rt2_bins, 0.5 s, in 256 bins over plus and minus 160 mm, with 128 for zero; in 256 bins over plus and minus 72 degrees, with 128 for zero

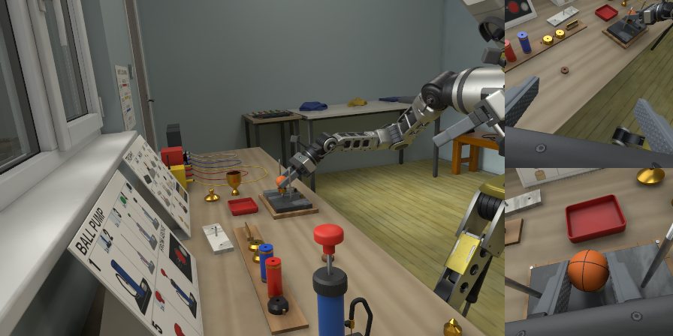R 442 -523 83, 80 -17 -58, -21 -98 0, 39. L 362 67 312, 34 -74 -58, -92 -40 -2, 110. Base. Camera 994 579 463, -37 -90 -25, -91 40 -8

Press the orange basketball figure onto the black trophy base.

0 128 128 119 127 128 127 187 128 128 128 128 128 128 0 128 128 128
